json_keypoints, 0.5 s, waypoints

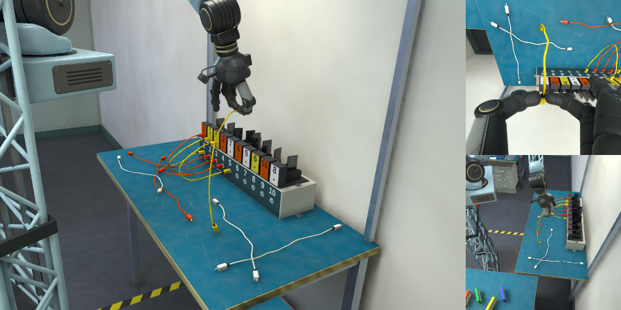R 517 -223 1201, 29 -6 -95, 36 93 5, 6, tips 0 -16 157, 30 94 177, 0 13 161, -30 93 177. Camera -369 -868 1493, 74 56 -37, 61 -79 4
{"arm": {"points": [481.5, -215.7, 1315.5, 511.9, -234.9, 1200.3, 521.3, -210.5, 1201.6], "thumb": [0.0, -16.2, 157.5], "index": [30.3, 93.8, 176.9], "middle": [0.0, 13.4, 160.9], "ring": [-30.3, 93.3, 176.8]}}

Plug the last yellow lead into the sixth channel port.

{"arm": {"points": [503.8, -105.6, 1248.4, 535.4, -121.9, 1133.4, 542.3, -103.2, 1134.4], "thumb": [0.0, -8.2, 152.5], "index": [30.3, 94.8, 175.9], "middle": [0.0, 0.3, 152.9], "ring": [-30.3, 94.3, 175.8]}}
